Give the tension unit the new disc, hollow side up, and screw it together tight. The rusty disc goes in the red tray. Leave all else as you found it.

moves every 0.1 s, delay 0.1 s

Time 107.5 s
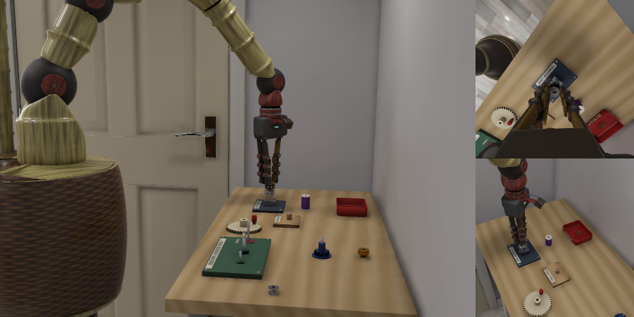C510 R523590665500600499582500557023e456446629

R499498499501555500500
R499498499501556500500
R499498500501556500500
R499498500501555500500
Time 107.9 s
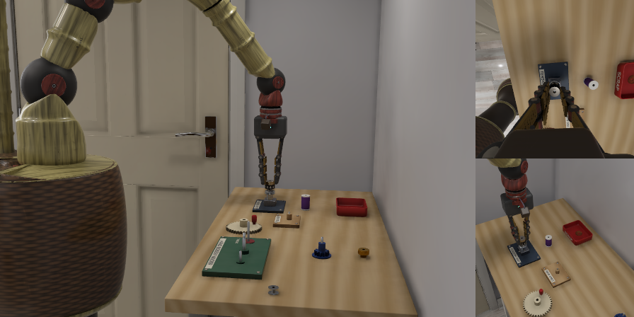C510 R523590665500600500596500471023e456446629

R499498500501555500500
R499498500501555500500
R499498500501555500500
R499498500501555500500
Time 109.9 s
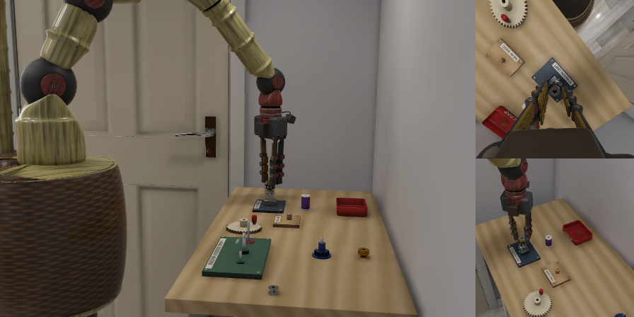C510 R523590665500600500434500575032e456447629

hold
hold
R499499499500477500500
R500499499500455500500
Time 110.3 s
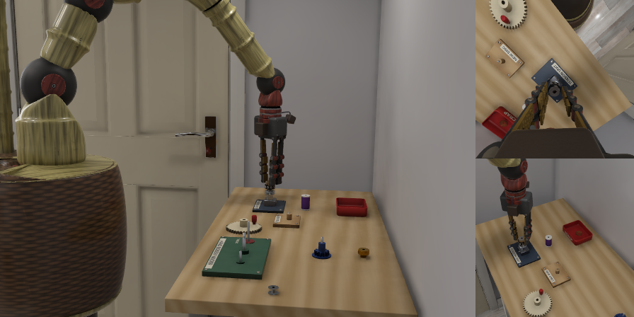C510 R523590665500600499432500573032e456447629

R500499499500445500500
R499498499500445499500
R499498499500445499500
R499498499499445500500
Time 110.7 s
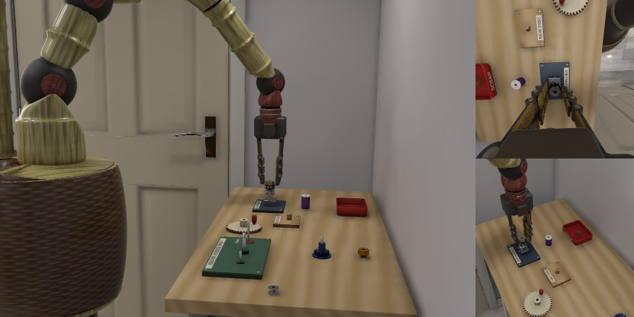C510 R523590665500600500401500514032e456447629

R499498499499445500500
R499499499500445500500
R499498499500445500500
R499498499499445500500
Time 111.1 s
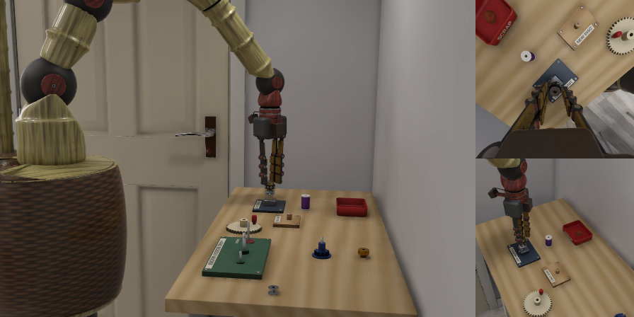C510 R523590665500600500421500439032e456447629

R499498499499445500500
R499499499499444500500
R500499499500444500500
R500499500500445500500
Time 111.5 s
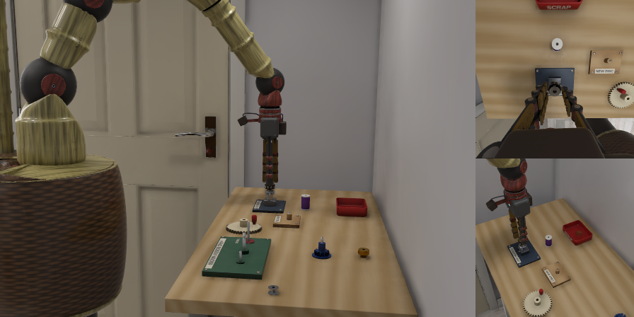C510 R523590665500600500499500400032e456447629

R499498499500445500500
R499498499499445500500
R499498499499445500500
R499499500500445500500
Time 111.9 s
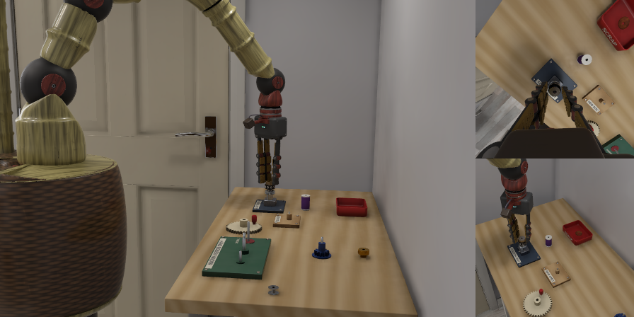C510 R523590665500600500571500430032e456447629

R499498500500445500500
R499498499500445499500
R500498499500445499500
R499499499499445500500
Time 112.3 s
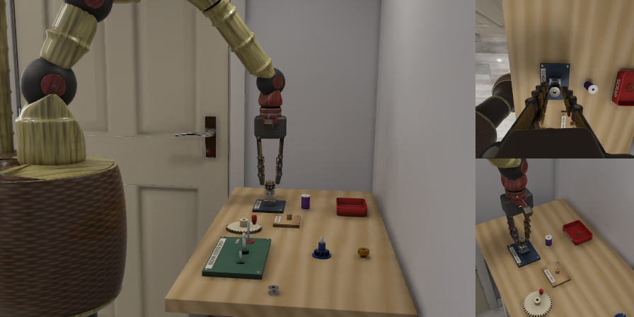C510 R523590665500600500600500502032e456447629

R499499499499445500500
R499499499500444500500
R499498499500444500500
R499498499500445500481
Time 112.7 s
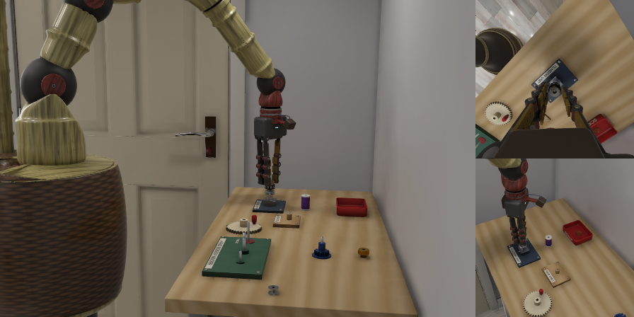C510 R523590665499600500568500574032e456447629

R500498500500445499500
R500498499500449499500
R499498499500467500500
R499498499500487500500
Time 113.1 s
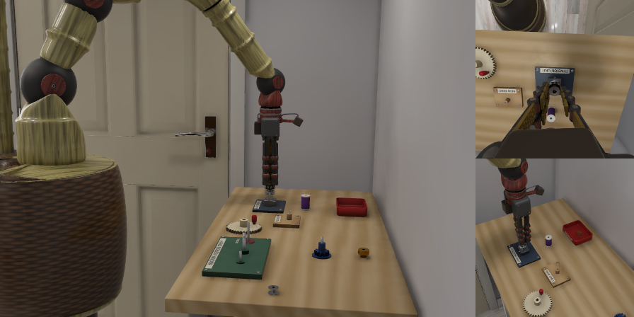C510 R523590665500600500500500600024e456447629

hold
hold
Re507502505
hold
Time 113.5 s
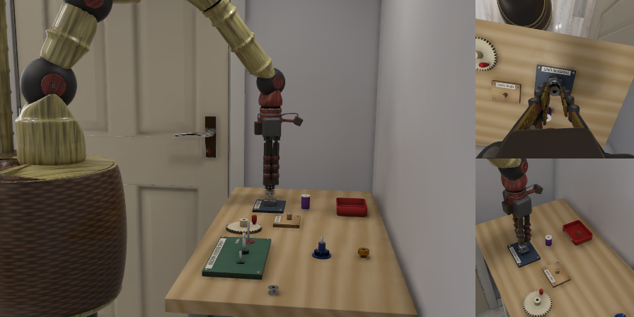C510 R523590665500600500495500600023e456447629

hold
hold
R499498499500522500500
R499498499500545500500
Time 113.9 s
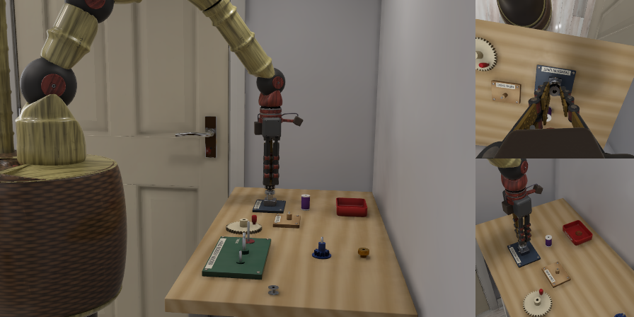C510 R523590665500600500495500600023e456446629

R499498499500555500500
R499498499501555500500
R499498499501555500500
R499498500501555500500
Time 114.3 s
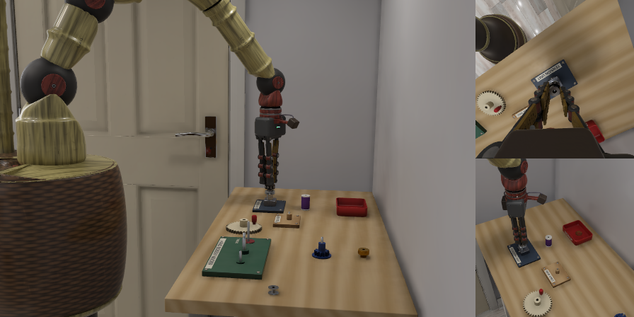C510 R523590665500600500569500573023e456446629

R499498500501555500500
R499498500501555500500
R499498500501556500500
R499498500501556500500
